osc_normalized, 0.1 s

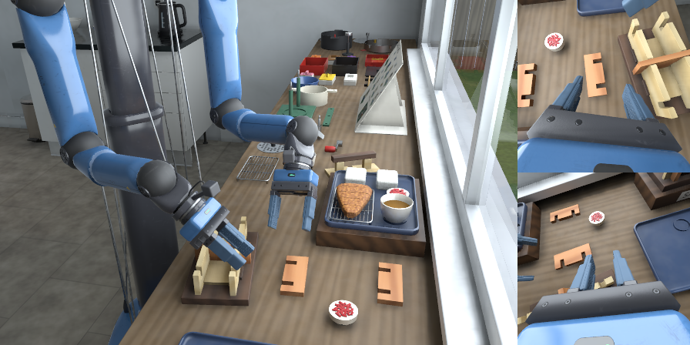R 580 -11 118, 60 49 -64, 63 -78 0, 35. L 507 149 95, 48 -48 -74, -82 -55 -17, 73. Base. Camera 1281 -362 682, -78 44 -44, 50 86 -3

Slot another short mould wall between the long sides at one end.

[0.000, 0.000, 0.000, 0.000, 0.000, 0.000, 0.26, 0.011, 0.023, -0.050, 0.015, 0.102, 0.118, -0.55, 0.000, 0.000, 0.000]
